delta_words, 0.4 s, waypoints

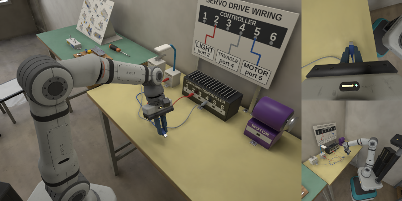R 38 625 580, 19 93 -32, -86 0 -51, 14. Base. Camera 681, -1 63 78, 100 1 0

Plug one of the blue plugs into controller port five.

R right 29 up 40 away 5 tipnear 1 ccw 16 tipright 1 close 13 B500500500
